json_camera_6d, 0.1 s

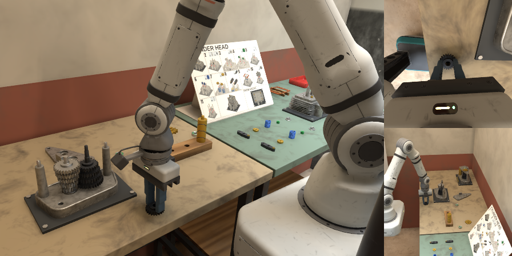R -86 175 742, -5 90 43, -71 -33 62, 25. Base. Camera 496, 6 -90 -42
{"arm": {"position": [-0.086, 0.175, 0.742], "rotation": [-0.700, 0.269, -0.661, -0.712, -0.334, 0.618], "gripper": 0.025}, "base": [0.000, 0.000, 0.000]}

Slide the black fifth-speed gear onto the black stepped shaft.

{"arm": {"position": [-0.086, 0.168, 0.739], "rotation": [-0.700, 0.271, -0.661, -0.712, -0.330, 0.620], "gripper": 0.015}, "base": [0.000, 0.000, 0.000]}
